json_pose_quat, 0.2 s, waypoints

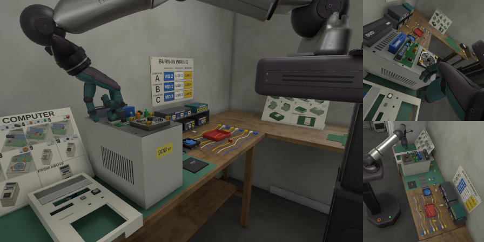R 474 352 295, 5 1 -100, -13 -99 -2, 27, tips 15 25 125, 24 67 125, 7 67 125, -10 40 66, -22 40 59. Base. Camera -26 614 422, 63 -73 -26, -76 -65 0
{"arm": {"position": [0.474, 0.352, 0.295], "rotation": [0.008, -0.997, 0.066, -0.026], "gripper": 0.027, "thumb": [0.015, 0.025, 0.125], "index": [0.024, 0.067, 0.125], "middle": [0.007, 0.067, 0.125], "ring": [-0.010, 0.040, 0.066], "little": [-0.022, 0.040, 0.059]}, "base": [0.000, 0.000, 0.000]}

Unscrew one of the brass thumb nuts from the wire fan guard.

{"arm": {"position": [0.452, 0.287, 0.315], "rotation": [0.000, -0.928, 0.374, -0.011], "gripper": 0.021, "thumb": [0.015, 0.028, 0.124], "index": [0.023, 0.065, 0.125], "middle": [0.006, 0.065, 0.125], "little": [-0.021, 0.040, 0.058]}}
